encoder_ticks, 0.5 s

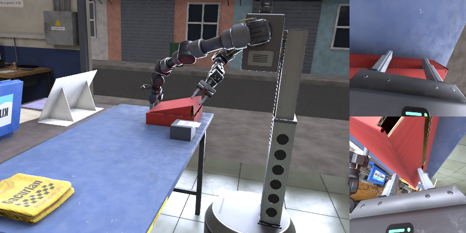R joints 56 36 -109 125 1 -45 16, 395 -23 932, 41 66 -63, -83 -3 -56, 52. L joints 75 -12 -128 30 -39 18 -29, 671 -6 854, 20 -24 -95, 2 -97 24, 80. Torso joints 855. Base. Camera 11 1652 1331, 28 -92 -28, -95 -31 4
2691,2454,808,3466,2062,1539,2235,52,2898,1917,594,2391,1605,2256,1723,80,855,0,0,2048

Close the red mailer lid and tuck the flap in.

2691,2451,813,3456,2066,1543,2232,49,2897,1916,597,2394,1603,2252,1729,80,855,0,0,2048
